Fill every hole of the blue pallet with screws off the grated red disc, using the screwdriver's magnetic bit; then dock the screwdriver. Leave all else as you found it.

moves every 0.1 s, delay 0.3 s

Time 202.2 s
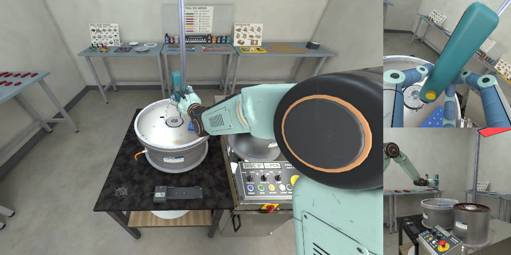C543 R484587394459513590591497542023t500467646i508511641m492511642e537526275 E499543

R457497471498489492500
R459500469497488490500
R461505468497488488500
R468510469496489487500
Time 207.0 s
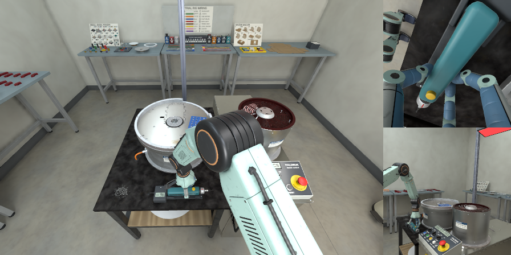C543 R495690338510599496499504600023t500467646i508511642m492511642e517557300 E499543

hold
R500501500
hold
R500502500
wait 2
R500499500
hold
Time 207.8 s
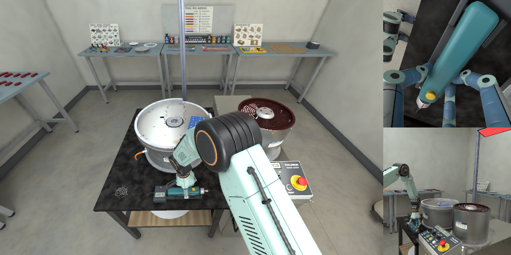C543 R495690338510599497499503600023t500467646i508511642m492511642e517557300 E499543

hold
hold
Ri501475493m498475493
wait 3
R500500500t500529487i499484495m501484495
Rt500509497i500496499m500496499
Rt500499500i501501500m499501500
Rt500497500i503501500m497502500
Rt500495500i507503501m493503501
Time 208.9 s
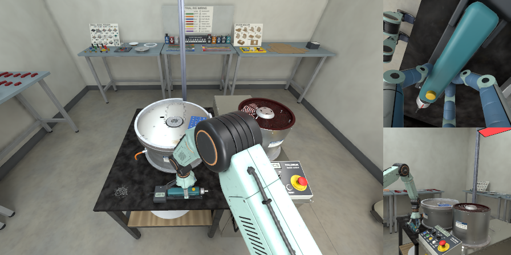C543 R495690338510599497499503600023t500467646i508511642m492511642e517557300 E499543

Rt500487500i525511504m475510504
Rt500488500i529510504m475509504
Rt500496500i520506503m481506503
Rt500504500
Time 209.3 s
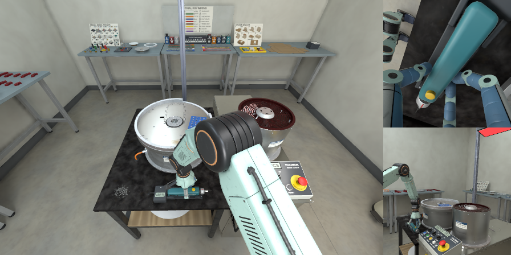C543 R495690338510599497499503600033t500462646i512513642m488514642e517557300 E499543

hold
Rm496500501
Rm496500501
Rt500499500i502501500m493501501
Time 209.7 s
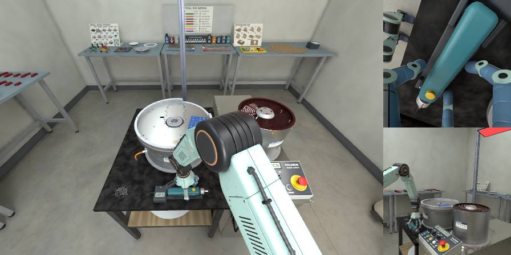C543 R495690338510599497499503600066t500456647i535521646m467521646e517557300 E499543

R501497500m492502501
R501492500t500495500i505502500m488504501
R500482500m491503500
R500472500t500493500i506503501m495503500
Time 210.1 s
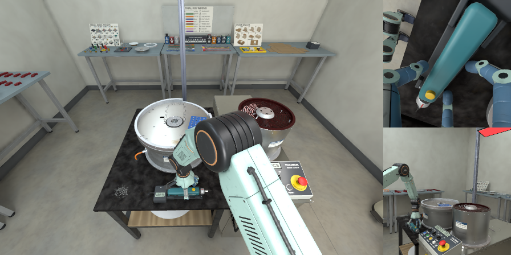C543 R495690338510599497499503600068t500457647i536522646m465521646e517557300 E499543

R501463498m499502500
R502457496t500494500i506504500m497503500
R503453493
R505455491t500494500i506503500m495503500
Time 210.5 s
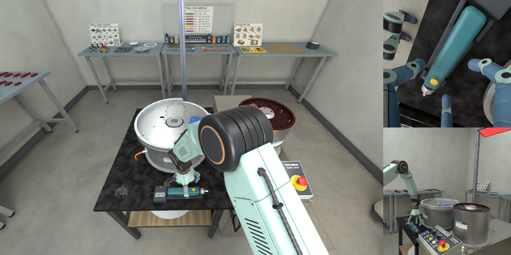C543 R495678338510599497499503600083t500451647i542524647m456525647e519549295 E499543

R505462491i504502500
R504471493t500494500i506503500m495503500
R503481495
R502489497t500497500m497502500
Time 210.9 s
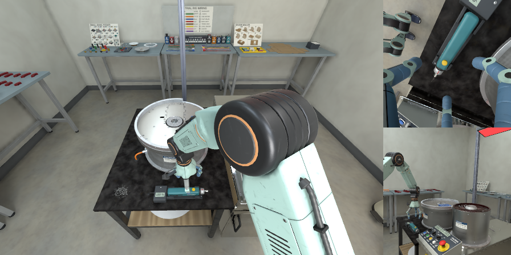C543 R497660334509600497499503600095t500444647i548528647m452528647e525536286 E499543

R501495499
hold
hold
hold
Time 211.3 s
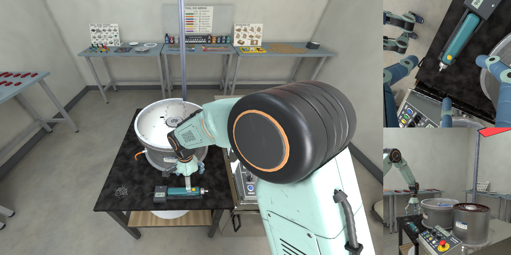C543 R498654333509599497499503600103t500440647i552530647m448530647e527533282 E499543

hold
hold
hold
hold
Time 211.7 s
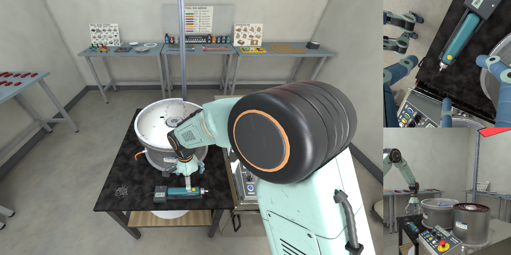C543 R498654333510599497499504600103t500440647i552530647m448530647e527533282 E499543

hold
hold
hold
hold
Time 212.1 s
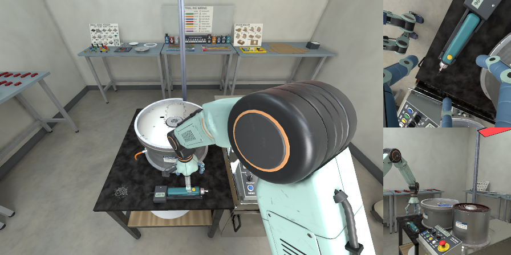C543 R498654333510599497499504600103t500440647i552530647m448530647e527533282 E499543

done
